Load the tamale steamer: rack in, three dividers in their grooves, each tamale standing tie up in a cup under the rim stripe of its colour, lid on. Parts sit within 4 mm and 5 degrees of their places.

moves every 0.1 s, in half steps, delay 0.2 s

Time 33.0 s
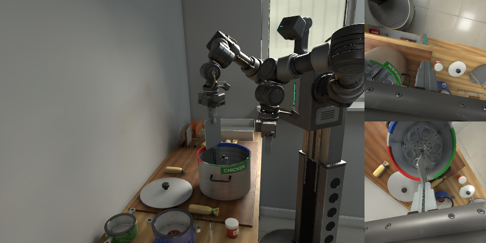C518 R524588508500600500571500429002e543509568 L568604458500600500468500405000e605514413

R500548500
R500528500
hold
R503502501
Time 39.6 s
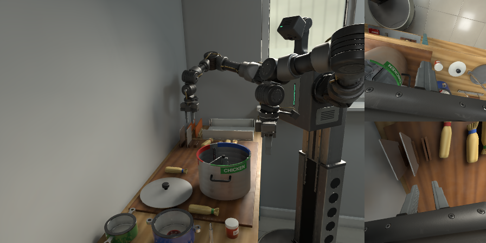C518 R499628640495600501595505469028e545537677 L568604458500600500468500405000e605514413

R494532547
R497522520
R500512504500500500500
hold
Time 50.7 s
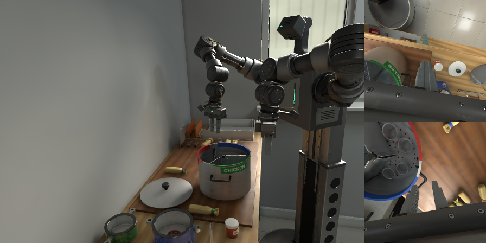C518 R530616557496600501431497572028e528511606 L568604458500600500468500405000e605514413

R453516600503476501500e495536604
R452518598501480502500e498546607
R452518598501482502500e505546603
R455518599502484499500e513540596
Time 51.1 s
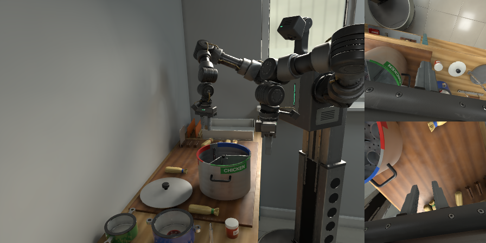C518 R518619581496600501417496556028e527519633 L568604458500600500468500405000e605514413

R455516599502486499500e518544593
R456516601501486502500e525542589
R458516600501488502500
R457516598503488501500
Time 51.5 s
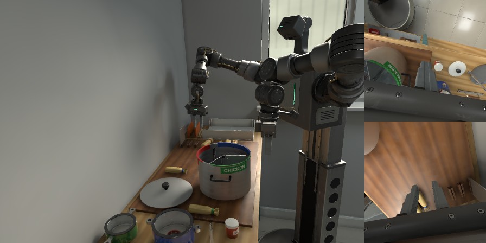C518 R509623602496600501411496546028e531528653 L568604458500600500468500405000e605514413

R455516599503490501500
R457514598501490502500
R455514599501490502500e530530552
R458514600501490502500e523532540
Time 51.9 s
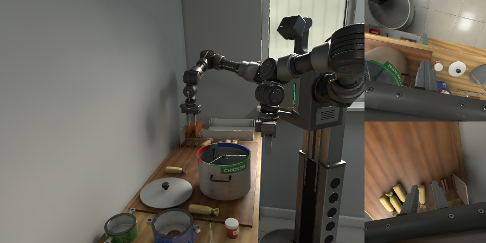C518 R500627623496600501408496539028e538534666 L568604458500600500468500405000e605514413

R459514602501492502500e520524532
R458516597501492502500e516518523
R462520583501492502500e506528515
R469524568502494499500e500530509
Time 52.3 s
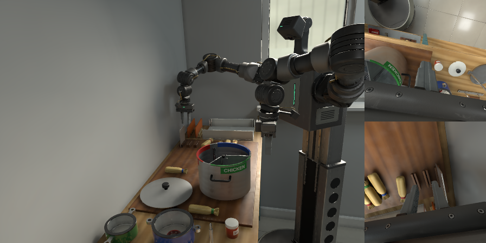C518 R492629642495600501406495534028e542538673 L568604458500600500468500405000e605514413

R482524542
R490520519501498502500
hold
hold
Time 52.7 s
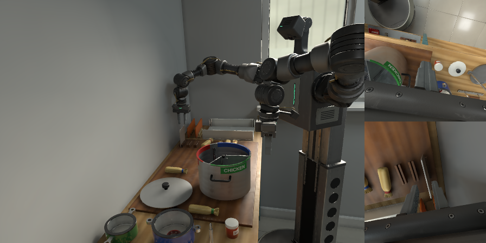C518 R486635655495600501405495530028e542544675 L568604458500600500468500405000e605514413

hold
hold
R500506500
R498512501
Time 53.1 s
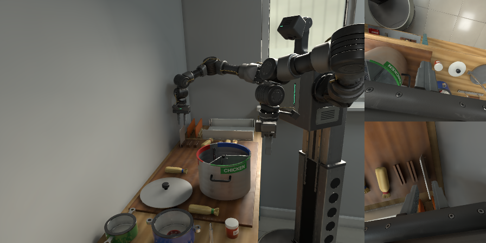C518 R486635655495600501405495530028e542544675 L568604458500600500468500405000e605514413

R497522499
R497532499e495524498
R498542501e491534496
R498544501e494528497
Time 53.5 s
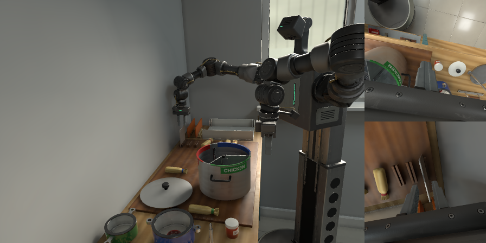C518 R486638655495600501405495530028e542545675 L568604458500600500468500405000e605514413

R498532501500500500500
R498518501
hold
hold
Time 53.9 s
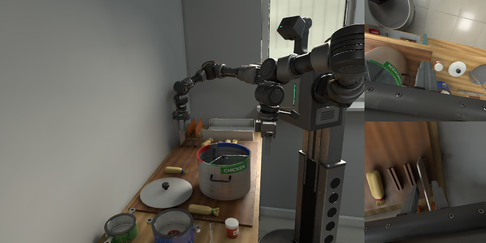C518 R485646655495600501405495530028e540551674 L568604458500600500468500405000e605514413

hold
hold
R500500500500500500472
hold
hold
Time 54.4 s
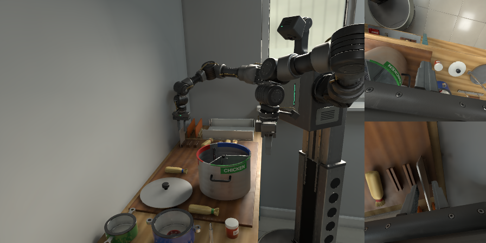C518 R485647655495600502405495530028e540551674 L568604458500600500468500405000e605514413

hold
hold
hold
hold
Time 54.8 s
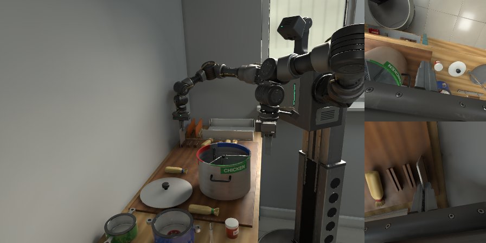C518 R485647655495600502405495530003e540551674 L568604458500600500468500405000e605514413

hold
R500494500 L492506502500500500540
R502482499 L481514504500500500540
R502462496 L464524506500500500540
R503442489500498500500 L450534510500500500540
R512430468499492498500 L441540510
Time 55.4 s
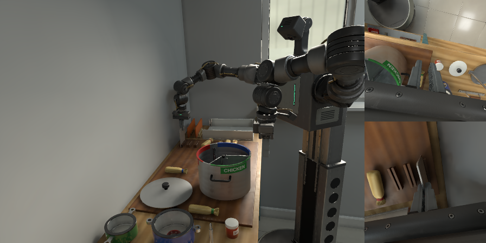C518 R485643655495600502405495530003e541549675 L564606459501600500468500405030e601516414

R520428445501486497500 L437540510
R528434424501484497500 L436540509501498502500
R532442411501482497500 L436542509e450522530
R535446404501482497500e485454469 L436542509e451524532
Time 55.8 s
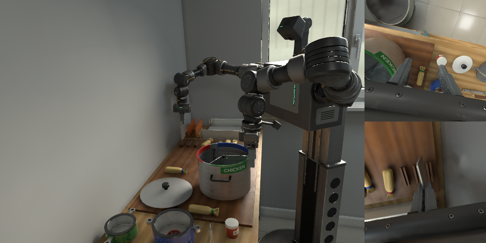C518 R488630647496600501403495523003e542544675 L553614461501600500468500405056e592520418

R535448404499484498500e485442460 L436540509
R537452403499486498500 L438540508
R538452400499486498500e481450451 L439542509
R538454400501486497500e482444444 L439542509
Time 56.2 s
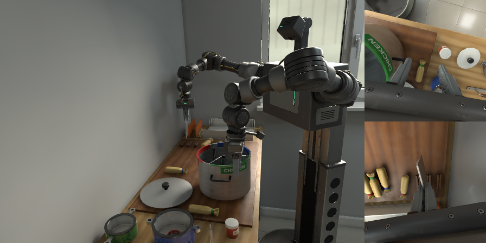C518 R496618625496600501401496510003e538532667 L538624463501600500469500405056e579528426

R538456400501486497500e482448439 L438544512
R538460400499488498500e481460437 L440544511
R538460400499490498500 L442546515
R537462399499490498500e485456426 L443546516499498503500
